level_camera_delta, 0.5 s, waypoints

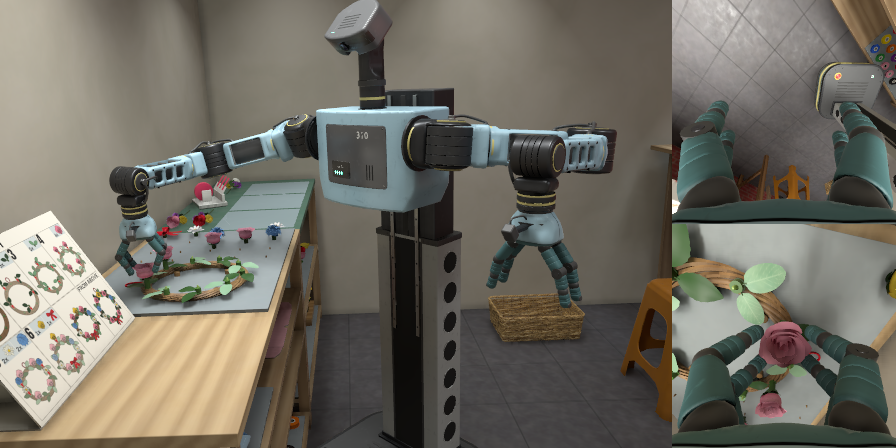R -498 427 1328, -1 99 11, -99 0 -15, 41, tips 19 -28 130, 19 29 130, -19 27 130, -19 -27 130. L 314 354 890, 0 100 0, -68 0 73, 112, tips 19 66 131, 19 -66 131, -19 -66 131, -19 66 131. Base. Camera 513, -1 25 97, 100 5 0

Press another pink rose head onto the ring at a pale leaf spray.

R484463586486542501516t499491501i500508501m500510501r500491501 L501500500 B500500500
